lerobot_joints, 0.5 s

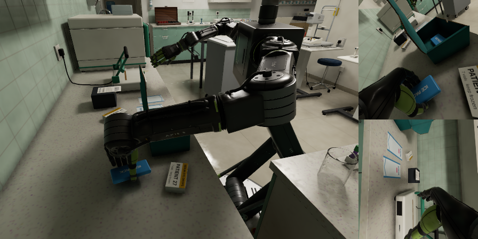R joints 118 84 -126 131 36 -36 8, 481 -304 146, 64 -32 -70, 55 82 13, 96, tips 15 -12 123, 21 106 124, 4 106 125, -13 107 122, -28 104 102. L joints 89 72 -102 70 131 -66 -79, 475 449 43, 0 0 -100, -44 90 0, 50, tips 16 -14 124, 21 -79 126, 4 -78 125, -13 -78 121, -28 -75 109. Torso joints 453. Base. Camera 306 881 464, 5 -86 -50, -100 -6 0
{"right_j1.pos": 118.0, "right_j2.pos": 83.5, "right_j3.pos": -126.3, "right_j4.pos": 131.0, "right_j5.pos": 35.9, "right_j6.pos": -35.6, "right_j7.pos": 7.8, "right_grip.pos": 100, "right_thumb_x.pos": 15.0, "right_thumb_y.pos": -12.1, "right_thumb_z.pos": 123.1, "right_index_x.pos": 21.1, "right_index_y.pos": 105.7, "right_index_z.pos": 124.2, "right_middle_x.pos": 4.0, "right_middle_y.pos": 106.4, "right_middle_z.pos": 125.3, "right_ring_x.pos": -12.5, "right_ring_y.pos": 106.7, "right_ring_z.pos": 121.6, "right_little_x.pos": -28.2, "right_little_y.pos": 104.4, "right_little_z.pos": 102.2, "left_j1.pos": 88.6, "left_j2.pos": 72.3, "left_j3.pos": -102.3, "left_j4.pos": 70.1, "left_j5.pos": 131.5, "left_j6.pos": -65.6, "left_j7.pos": -79.0, "left_grip.pos": 52, "left_thumb_x.pos": 15.6, "left_thumb_y.pos": -13.8, "left_thumb_z.pos": 124.4, "left_index_x.pos": 21.2, "left_index_y.pos": -78.8, "left_index_z.pos": 125.5, "left_middle_x.pos": 3.6, "left_middle_y.pos": -78.4, "left_middle_z.pos": 125.4, "left_ring_x.pos": -12.7, "left_ring_y.pos": -78.3, "left_ring_z.pos": 121.3, "left_little_x.pos": -27.6, "left_little_y.pos": -74.6, "left_little_z.pos": 109.3, "t1.pos": 453.2, "forward.pos": 0.0, "left.pos": 0.0, "turn_left.pos": 0.0}

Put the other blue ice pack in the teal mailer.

{"right_j1.pos": 117.9, "right_j2.pos": 83.3, "right_j3.pos": -126.4, "right_j4.pos": 130.8, "right_j5.pos": 35.9, "right_j6.pos": -35.4, "right_j7.pos": 7.9, "right_grip.pos": 100, "right_thumb_x.pos": 14.9, "right_thumb_y.pos": -12.0, "right_thumb_z.pos": 123.1, "right_index_x.pos": 21.1, "right_index_y.pos": 105.6, "right_index_z.pos": 124.3, "right_middle_x.pos": 3.9, "right_middle_y.pos": 106.3, "right_middle_z.pos": 125.3, "right_ring_x.pos": -12.6, "right_ring_y.pos": 106.7, "right_ring_z.pos": 121.6, "right_little_x.pos": -28.2, "right_little_y.pos": 104.3, "right_little_z.pos": 102.2, "left_j1.pos": 93.9, "left_j2.pos": 98.0, "left_j3.pos": -97.6, "left_j4.pos": 93.5, "left_j5.pos": 118.7, "left_j6.pos": -62.7, "left_j7.pos": -55.6, "left_grip.pos": 36, "left_thumb_x.pos": 15.5, "left_thumb_y.pos": -33.9, "left_thumb_z.pos": 121.3, "left_index_x.pos": 21.1, "left_index_y.pos": -67.7, "left_index_z.pos": 124.2, "left_middle_x.pos": 3.9, "left_middle_y.pos": -71.0, "left_middle_z.pos": 124.0, "left_ring_x.pos": -12.5, "left_ring_y.pos": -76.3, "left_ring_z.pos": 121.3, "left_little_x.pos": -27.5, "left_little_y.pos": -74.4, "left_little_z.pos": 109.3, "t1.pos": 453.2, "forward.pos": 0.0, "left.pos": -0.1, "turn_left.pos": 0.0}
